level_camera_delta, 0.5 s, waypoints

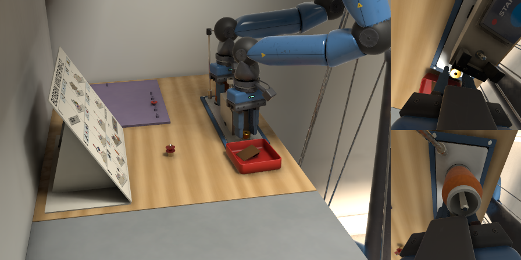R 82 622 1615, 0 100 0, 90 0 44, 33. L 122 621 1381, 0 100 1, 90 0 44, 34. Base. Camera 1480, -1 41 91, 100 3 0

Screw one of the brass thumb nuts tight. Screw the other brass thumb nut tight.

R500500500500467500467 L499499500500466500466 B500500500
